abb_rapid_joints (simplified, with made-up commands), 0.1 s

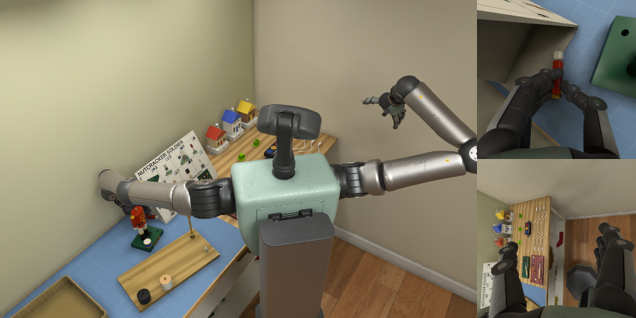R joints 48 124 -11 129 -72 20 -101, 401 -481 543, 63 -12 -77, -58 -73 -36, 126, tips 0 -75 145, 23 74 147, 0 74 147, -23 74 147. L joints 61 56 -85 34 -69 36 48, 511 540 28, 14 -48 -87, -93 25 -29, 7, tips 0 13 144, 23 2 144, 0 -11 145, -23 -11 148. Torso joints 849. Base. Camera -765 225 1366, 77 -9 -64, -14 -99 -4
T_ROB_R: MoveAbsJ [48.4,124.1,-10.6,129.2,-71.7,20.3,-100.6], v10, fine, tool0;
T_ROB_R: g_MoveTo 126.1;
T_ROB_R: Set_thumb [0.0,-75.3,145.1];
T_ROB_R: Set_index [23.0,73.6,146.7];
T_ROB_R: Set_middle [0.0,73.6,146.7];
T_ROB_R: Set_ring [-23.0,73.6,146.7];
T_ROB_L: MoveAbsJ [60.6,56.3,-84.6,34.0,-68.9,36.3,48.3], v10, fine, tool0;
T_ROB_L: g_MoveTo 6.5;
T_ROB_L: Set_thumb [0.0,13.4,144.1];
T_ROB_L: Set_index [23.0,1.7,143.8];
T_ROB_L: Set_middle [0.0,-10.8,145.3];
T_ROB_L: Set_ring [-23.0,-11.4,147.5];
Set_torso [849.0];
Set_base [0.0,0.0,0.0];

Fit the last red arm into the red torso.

T_ROB_R: MoveAbsJ [48.3,124.1,-10.5,129.2,-71.7,20.3,-100.6], v10, fine, tool0;
T_ROB_L: MoveAbsJ [60.8,56.6,-85.2,33.3,-69.2,37.0,47.5], v50, fine, tool0;
T_ROB_L: g_MoveTo 0.0;
T_ROB_L: Set_thumb [0.0,4.1,139.6];
T_ROB_L: Set_index [23.0,2.4,143.8];
T_ROB_L: Set_middle [0.0,-5.7,143.8];
T_ROB_L: Set_ring [-23.0,-1.4,143.2];
Set_base [0.1,-0.1,0.0];
